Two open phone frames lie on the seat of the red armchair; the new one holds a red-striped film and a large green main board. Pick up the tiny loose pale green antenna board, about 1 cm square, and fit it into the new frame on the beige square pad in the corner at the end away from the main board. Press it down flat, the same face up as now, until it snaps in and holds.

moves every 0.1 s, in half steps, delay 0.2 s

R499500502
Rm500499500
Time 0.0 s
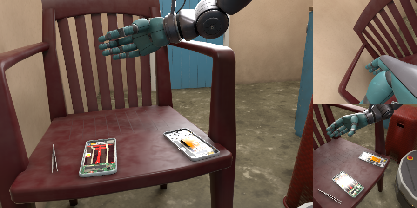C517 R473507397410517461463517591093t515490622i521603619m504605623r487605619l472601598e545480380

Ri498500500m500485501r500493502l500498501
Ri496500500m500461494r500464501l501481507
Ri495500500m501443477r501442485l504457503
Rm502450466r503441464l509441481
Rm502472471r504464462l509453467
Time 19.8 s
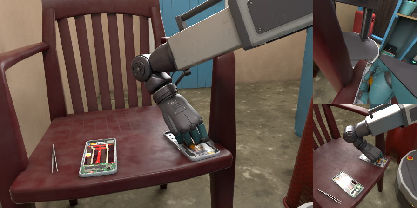C517 R526570395538591519533506406000t518537604i519557604m506533576r492529569l483531561e514515398

R496484498
R498494499
hold
hold
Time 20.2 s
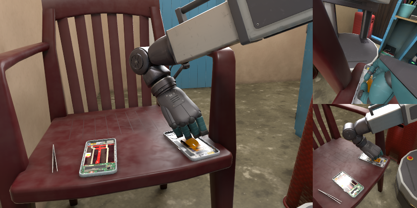C517 R525567395538591519533506406000t518537604i519557604m507533578r492530570l483531562e514512398

R496496498512506503500
R494492495527514508500
R491490490543522512500
R487490485553530515500
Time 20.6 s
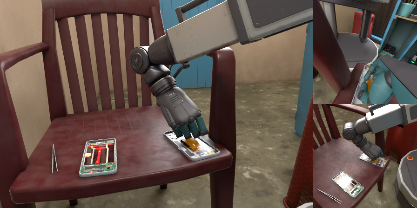C517 R524566394537589526528516405000t518537604i520557604m507533578r492530570l483531562e515510395

R485488485556534516500
R484488486557534519500
R483488490556534521500
R481488494554536522500
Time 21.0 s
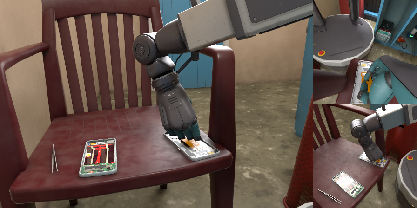C517 R522563392537579549506550414000t518537604i520557604m507533578r492530570l483531562e521502380

R479488497552536525500
R476488500551536527500m500500499
R472488503551536529500r499500498l501500500
R470492504549538533500
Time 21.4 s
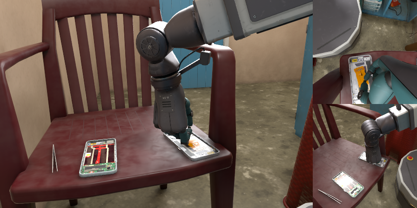C517 R518560392541562567475578443000t518537604i520557604m507533578r492530570l483531562e524500366

R466494502545536537500m500500499
R464498502543534541500
R464500502540532544500
R464502502538530548500
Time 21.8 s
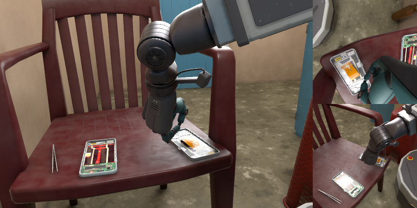C517 R511558392548547574440579489000t518537604i520557604m507533576r492530569l483530562e524502355

R467504501536526551500
R471504500534524552500
R476502500532522551500t501504497m500500499r500500498l501501500
R478502499531520553500
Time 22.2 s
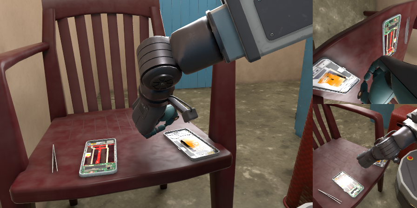C517 R504558392547544576419555519000t518537604i520557604m507533576r492530569l483530562e525509347

R483502499526514549500
R487500501523512541500
R491500500517510531500
R493500501512506523500
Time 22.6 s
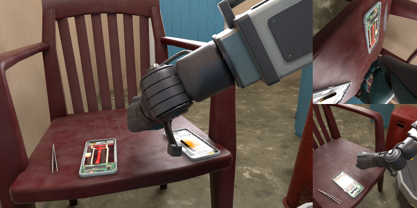C517 R500558392541544580409516538000t518537604i519557604m507533575r492530569l483531561e526517341

R496502500507502514500t500502499
Rm500500501l501500501
Rm500500502r500499500l501500502
R501500503r500500501
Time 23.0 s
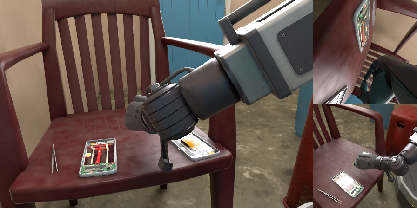C517 R498558392538544582409499542000t518537604i520557604m507533575r492530569l483531561e527520340

hold
hold
hold
R501500503
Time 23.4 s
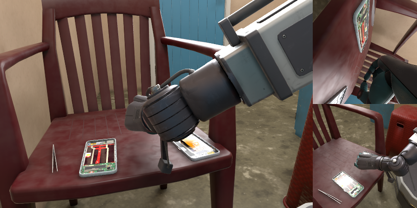C517 R498558392538544582409499542000t518537604i520557604m507533577r492530570l483531562e527520340

hold
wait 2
R500518504
R499534506
R499544506
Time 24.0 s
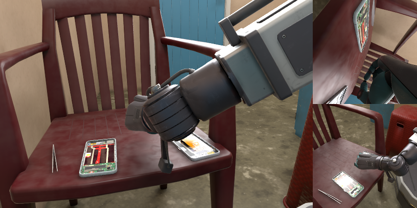C517 R498559393538544582409499543000t518537604i520557604m507533577r492530570l483531562e527521340

R500542504
R502536505498500499500
R500526504
R499516502
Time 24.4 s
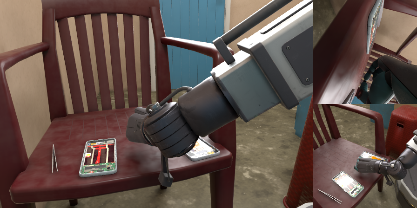C517 R499568394538544582410500543000t518537604i520557604m507533577r492530570l483531562e526528341

R499508502
R501504503
hold
hold
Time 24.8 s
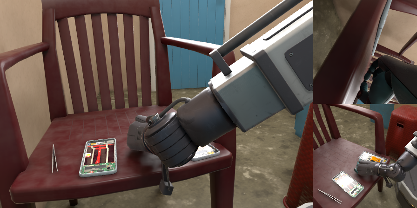C517 R498570394538544581409500543000t518537604i520557604m507533577r492530570l483531562e526530341

hold
R495500491t500501499i500499499l500500501
R489500480t499500500i500499500l499500500
R487498475t500499500i500501500l501500500
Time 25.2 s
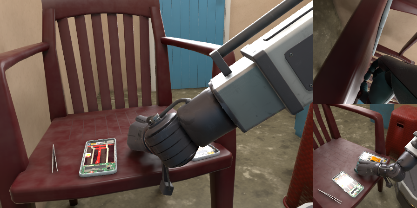C517 R498570393538544581409500542000t518537604i519557604m507533577r492530570l482531563e526530341

R487494475l501500500
R489484480t501498500i500502500r500500501
R491472485t500497500i499504501m500501505r500501503l500500504
R495454491t499498500m500502507r500500505l500501506
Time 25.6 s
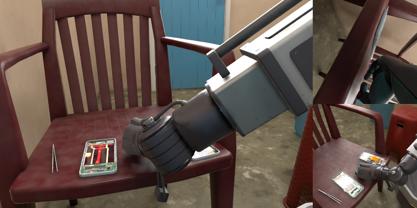C517 R495568387538544581409500542000t519535604i519559604m507533577r492530571l483531563e523529336

R497444497m500501503r499500505
R498462499m500501503r499501503l500502504
R500488500m500501503r499501502l500501502
Rl500501502
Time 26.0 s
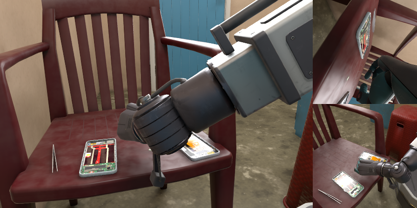C517 R495559386538544581409500543000t517534604i519562605m507535583r491531577l482532568e524521335

Rm500501503r500500501
R499498502
R499492502l500500501
R501478503e500478500
R501462503e501464498
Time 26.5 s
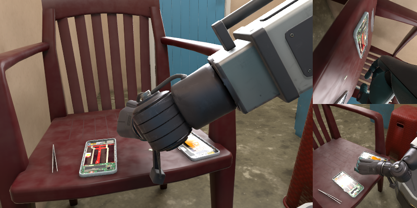C517 R495559386538544581409500543000t517534604i519562605m507536587r491531578l482532570e524520335

R501460503e501462498
R499472502
Re498488499
R499496502e498494499
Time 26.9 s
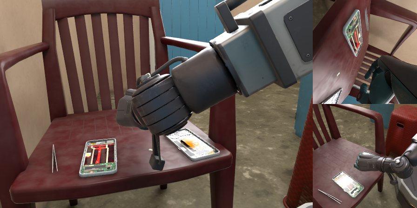C517 R495551386538544581409500543000t517534604i519562605m507536587r491531578l481532570e524513335

R502486501e499484497
R502482501e499480497
R499490502e498488499
R499486502e498484499
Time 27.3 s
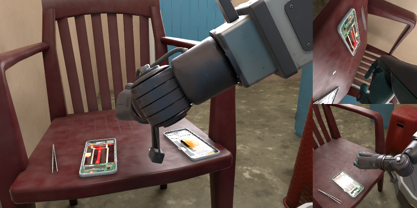C517 R495549386538544581409500543000t517534604i519562605m507536587r491531578l481532570e524511335

R499474502e498472499
R499466502e498464499
R499460502e500460500
R501456503e501456498
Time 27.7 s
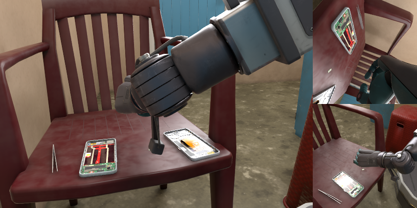C517 R495544386538544581409500543000t517534604i519562605m507536587r491531578l481532570e524505335

R501458503e501458498
R501468503e500468500
R499484502e499482497
hold
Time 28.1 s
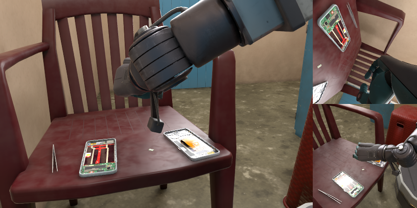C517 R495535386538544581409500543000t517534604i519562605m507536587r491531578l481532570e524497335

hold
hold
hold
R501508507488502503500
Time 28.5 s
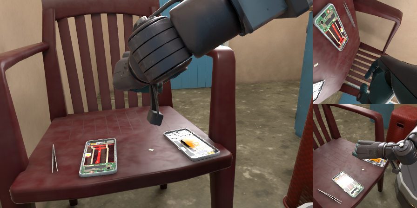C517 R495534386538544581409500543000t517534604i519562605m507536587r491531578l481532570e524496335

R501520513473504508500
R504532521457504514500
R505540524445504519500
R506544525442506522500
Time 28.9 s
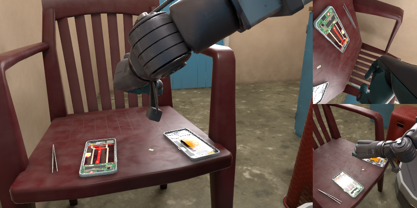C517 R495538388538556574410503544000t517534604i519562605m507536587r491531578l481532570e525493341

R507546523441506524500
R511548520441508529500
R514548517445510530500
R516548514451510531500
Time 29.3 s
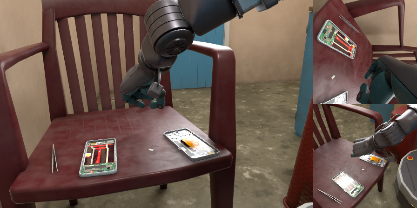C517 R496549391529586541411508546000t517534604i519562605m507536587r491531578l481532570e531490357

R516546509457510529500
R513540506464512526500
R511532505473512521500
R508524501482510516500
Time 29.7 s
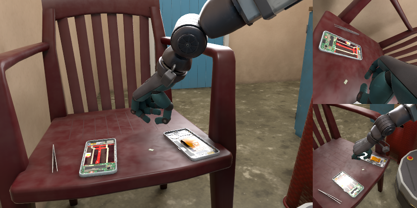C517 R499561392508600504414505551000t517534604i519562605m507536587r491531578l481532570e539496370

R506516501489506510500
R504510502494504504500
R500504500497502501500
hold
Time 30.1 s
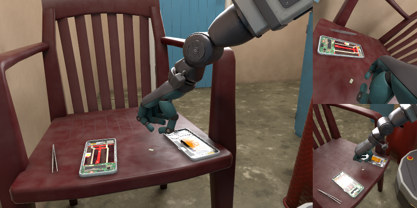C517 R500564392500600495416503554000t517534604i519562605m507536587r491531578l481532570e543500372

hold
hold
hold
hold
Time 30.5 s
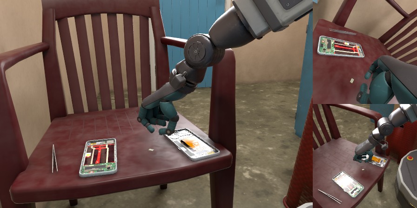C517 R500565392500600494416503555000t517534604i519562605m507536587r491531578l481532570e543500372

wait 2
R492508492
R485518485
R483526484
R485530485499498502500
R490528489
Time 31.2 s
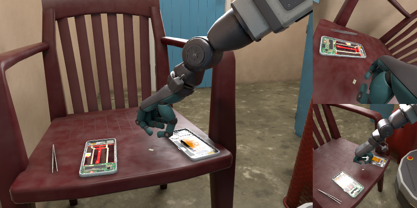C517 R497568389500600494416503555000t517534604i519562605m507536587r491531578l481532570e541502370

R495520496
R498512499498500499500
R502508501
R502508501
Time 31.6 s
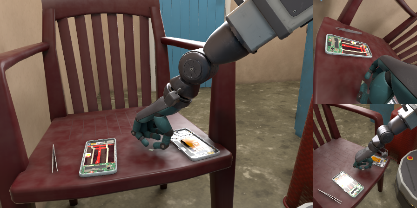C517 R496573388500600494416503554000t517534604i519562605m507536587r491531578l481532570e539507370

R501506503
R501506503
R502508501
hold
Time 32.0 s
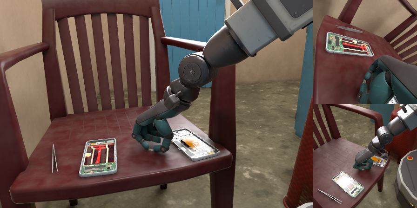C517 R496574388500600493416503554000t517534604i519561604m507536587r491531578l481532570e540508370

hold
R500508500
R500510500
hold
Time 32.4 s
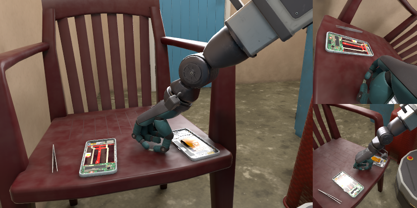C517 R496574388499600494416503554000t517534604i519561604m507536587r491531578l481532570e540508370

Ri499501502
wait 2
Rt500503500i500498501
Rt500505501i500497501
Ri500497500
R502508501i500497500
Rt501498500i500499500
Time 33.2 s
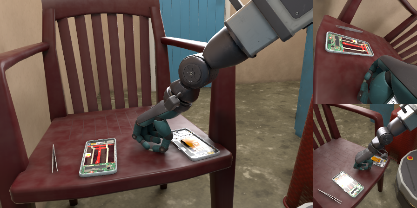C517 R496574388499600493416503554000t517537603i519558603m507536587r491531578l481532570e539508370

Rt501500499i501497499m500499497r500499497l501500498
Rm500498496r500499496l502499496
Rt500502500i500498500m500498496r500499496
Rm500498496r500499496l501499496
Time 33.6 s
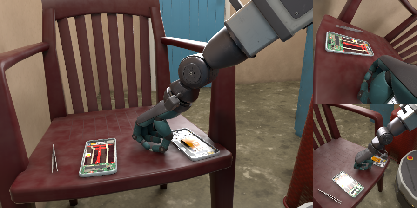C517 R496574388500600494416503554000t518537603i520558602m507535584r491531576l482532568e539508370

Rm500499496r500499496l501500497
hold
R502506501m500499497r500499496l501500498
R502504501m500500497r500499496
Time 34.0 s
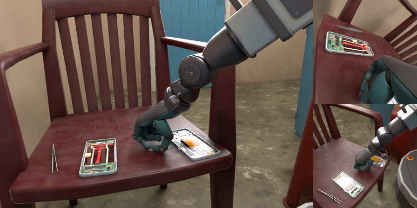C517 R496574388500600494416503554000t517537603i519558603m507533580r491529572l483531563e539508370

R502498501
R500494500
R499488502t500502499i500496499m500500498r500500498
R497484501i501496498
R496480500t500503498
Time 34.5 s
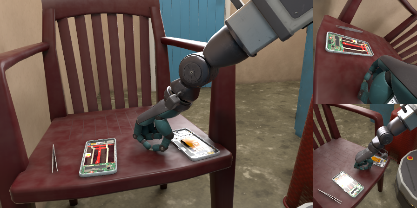C517 R496573388500600493416503554000t517537604i519558604m507533577r492529570l483531561e540507370

R495476498t500503499r500501498
R495480498i500498500
Rt500500502m499503512r499502508l499502509
R499498502t500503502
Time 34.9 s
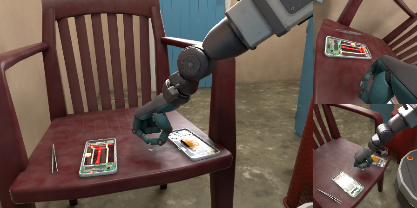C517 R495568387500600494416503554000t517540602i520554602m507533575r492529569l483531561e539503369

Rt500503501i500499500
Rt500499500i499503501
R501504503t500495501i499506501
R503510503t500493499i499507501m500501500
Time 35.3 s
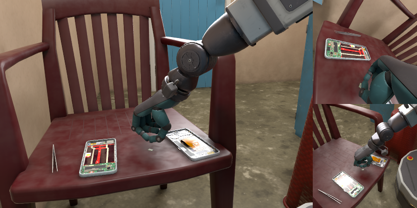C517 R495568387500600493416503554000t517541604i519555603m506536587r491531578l482532569e539502369

R504514506t500494500
R504516506499500497500
R503516503
R501516503
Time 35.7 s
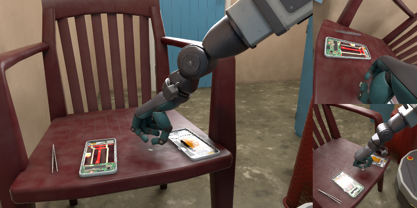C517 R496570388500600493416504554000t517535604i519561604m506537587r491531578l482533570e539504370

R501512503
R501510503
R499508502
R499508502
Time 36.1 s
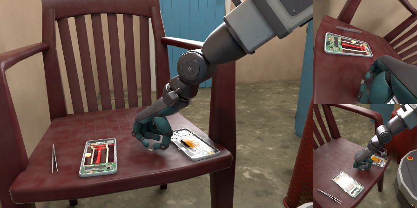C517 R496573388501600493416504554000t517534604i519561604m506537587r491531578l482533570e539507371

R500510500
R502512501
hold
Ri499501502
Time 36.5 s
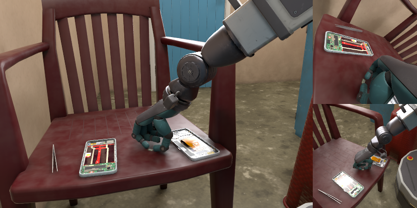C517 R496574388501600493416504554000t517534604i519561603m506537587r491531578l482533570e539508371

hold
Ri499502503
Rt500500501
Rt500504500i500498501
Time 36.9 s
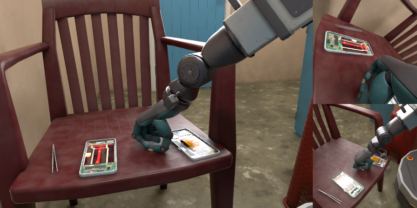C517 R496574388501600493416504554000t517534604i519560603m506537587r491531578l482533570e539508371

Rt500505501i500497501
hold
Rt500503501i500497501
Rt500499500i500500501
Rt500501499i500498499m500498496r501499496l501499498
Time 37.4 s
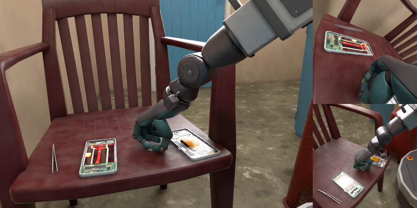C517 R496574388501600493416504554000t517537604i519558603m506537587r491531578l482533570e539508371

Rl501499496
Ri500498500m500498496r500499496
Rt500502500m500498496r500499496l501499496
Rm500498496r500499496l501500496
Rm500499496r500499496l501500497
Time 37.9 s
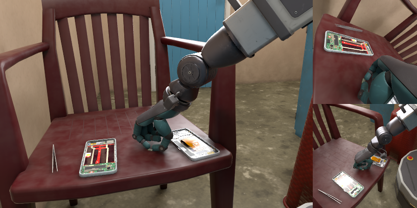C517 R496574388501600493416504554000t518538603i519558602m506534582r492530574l483531565e539508371

Rm500499496r500499496
R500508500
Rm500500497r500500497
R500506500
hold
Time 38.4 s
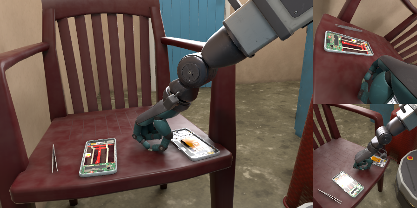C517 R496574388501600493416504554000t517538603i519558603m506533575r492529569l483531561e539508371

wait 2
R500504500
hold
R500502500
Ri500497499
R502500501t500503499
R502498501
R500496500
R500494500
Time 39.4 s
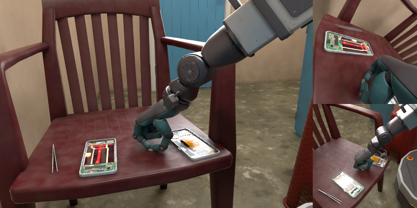C517 R496574388501600493416505554000t517537604i519557603m506533575r492529569l483531561e539507371

R499490502
R499484502
R499478502
R500476500
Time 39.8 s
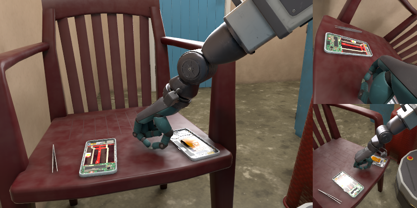C517 R496571388501600493416505554000t517538604i519557603m506533575r492529569l483531561e539505371

R500484500
hold
hold
hold
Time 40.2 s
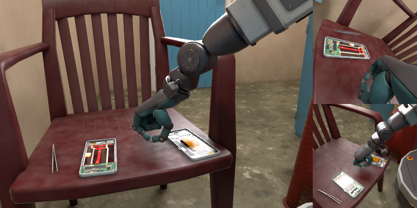C517 R496568388501600493416505554000t517538604i519557603m506533575r492529569l483531561e539502370

R488490508501492498500
R475478513502482496500
R460470522500474496500
R451472526500466496500
R444482532500462496500
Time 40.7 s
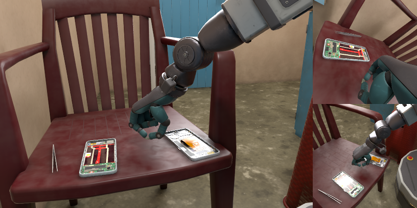C517 R493565390503600494412506547000t517538604i519557603m506533575r492529569l483531561e535499375

R441494535499462497500
R440500537498462499500
R443504534497464501500
R453512532497468501500
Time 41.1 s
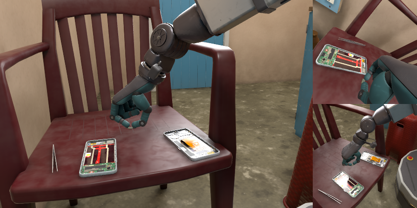C517 R480561396507600495402508520000t517538604i519557603m506533575r492529569l483531561e522498387

R462520527499472502500
R471524520499478502500
R481522513499484502500
R490512509
